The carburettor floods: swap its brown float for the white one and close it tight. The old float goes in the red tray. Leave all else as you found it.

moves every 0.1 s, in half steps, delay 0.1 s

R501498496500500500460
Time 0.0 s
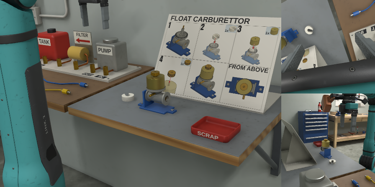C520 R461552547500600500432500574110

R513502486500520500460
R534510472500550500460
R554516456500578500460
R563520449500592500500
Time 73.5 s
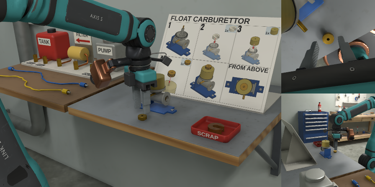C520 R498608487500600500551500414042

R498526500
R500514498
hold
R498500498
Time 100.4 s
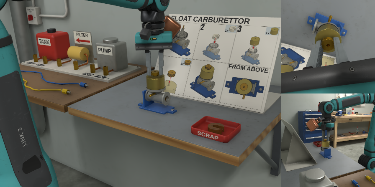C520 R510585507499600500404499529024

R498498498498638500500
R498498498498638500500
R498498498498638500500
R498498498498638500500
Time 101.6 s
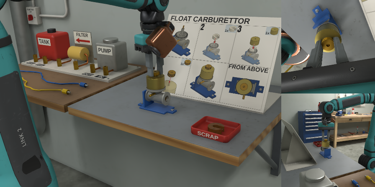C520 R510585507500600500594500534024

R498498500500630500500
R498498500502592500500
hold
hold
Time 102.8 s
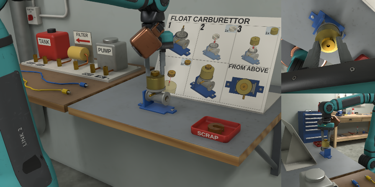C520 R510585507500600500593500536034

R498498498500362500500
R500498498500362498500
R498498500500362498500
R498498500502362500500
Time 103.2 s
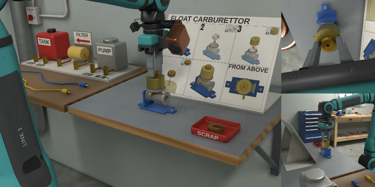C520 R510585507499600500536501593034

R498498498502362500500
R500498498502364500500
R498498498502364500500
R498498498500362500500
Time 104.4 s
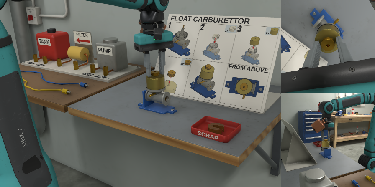C520 R510585507500600500416500446034

R500498500500362502500
R500498500500362502500
R498498498500362502500
R498498498500370500500
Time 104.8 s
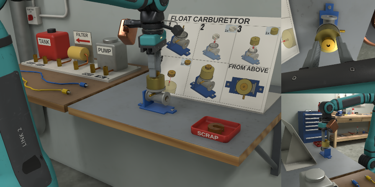C520 R510585507500600500484500401034

R498498498500408500500
hold
hold
hold
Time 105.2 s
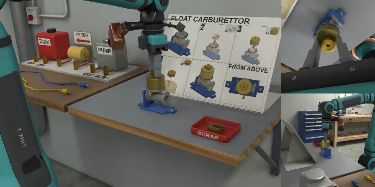C520 R510585507500600500534500406034

hold
R498496498500500500466
hold
hold
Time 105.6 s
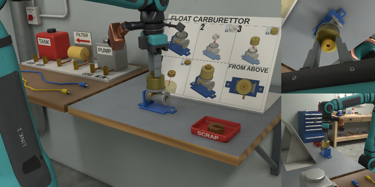C520 R510585507500600500534500406024

hold
R498498500500526500500
R498498500500570500500
R498498500500610500500
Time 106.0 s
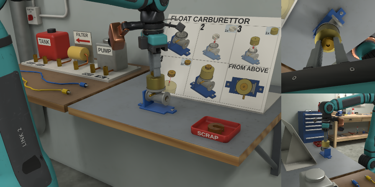C520 R510585507500600500520500402024

R498498498500632500500
R498498498500636500500
R498498498500638500500
R498498498500638500500
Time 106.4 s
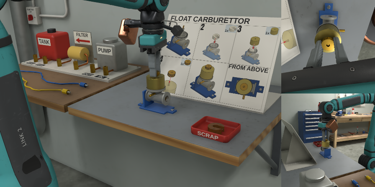C520 R510585507500600500443500418024

R498498498500638500500
R498498498498638500500
R498498498498638500500
R498498498498638500500
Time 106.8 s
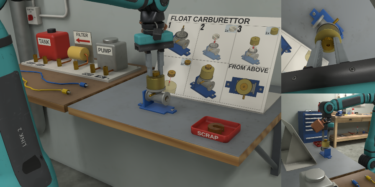C520 R510585507500600500401500487024

R498498498500638500500
R498498498500630500500
R498498498500618500500
R498498498500600500500
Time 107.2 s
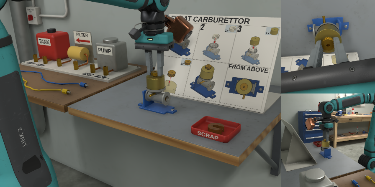C520 R510585507500600500421500562024

R498498498498584500500
R498498498498568500500
R498498500500552500500
R498498500500542500500
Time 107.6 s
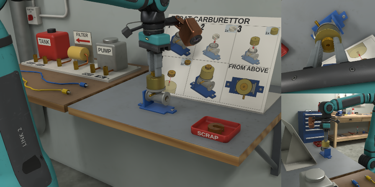C520 R510585507500600500456500590024

R498498500500536500500
R498498498500536500500
R498498498500536500500
R498498498500536500500
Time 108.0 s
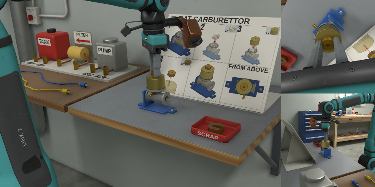C520 R510585507500600500477500597024

R498498500500536500500
R498498500500536500500
R498498500500538500500
R498498500500534500500
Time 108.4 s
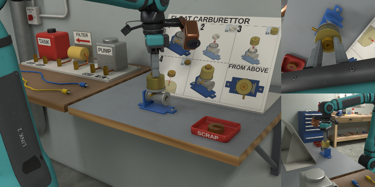C520 R510585507500600500498500600024

R498498500500526500500
R498498500500518500500
R498498500500514500500
R498498500500514500500
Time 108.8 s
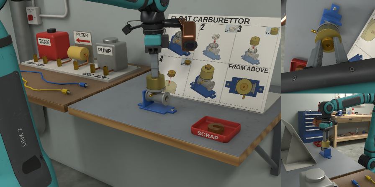C520 R510585507500600500511500599024

R498498500500498500500
hold
hold
hold
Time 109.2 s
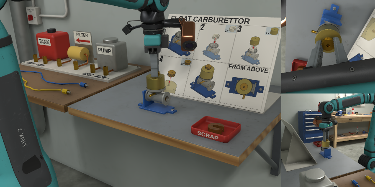C520 R510585507500600500511500599024

hold
R498498498500498500536
hold
hold
hold
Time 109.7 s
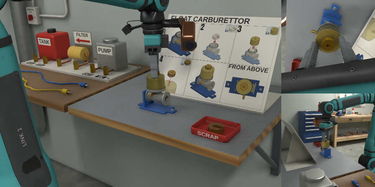C520 R510585507500600500510500599060

R500498500
hold
R500488500
R498460498
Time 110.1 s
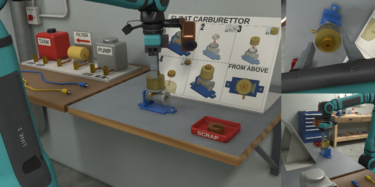C520 R510585507500600500510500599060

R498428498
R497400495
R492388490
R484392478
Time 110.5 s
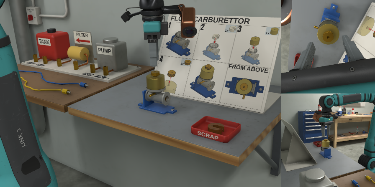C520 R509571507500600500510500599060

R476406467
R470430457
R469450459
R479472471
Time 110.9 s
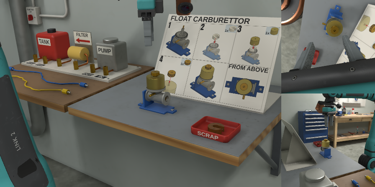C520 R505557501500600500510500599060

hold
hold
hold
hold
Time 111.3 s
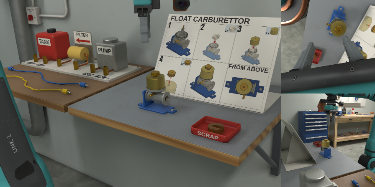C520 R504556499500600500510500599060

hold
hold
hold
hold
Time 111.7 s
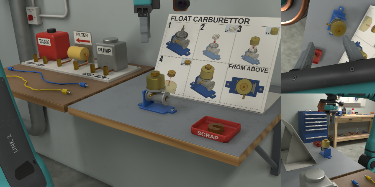C520 R504556499500600500510500599060

hold
hold
hold
hold
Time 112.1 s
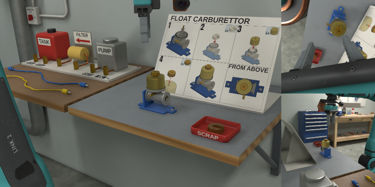C520 R504556499500600500510500599060

done
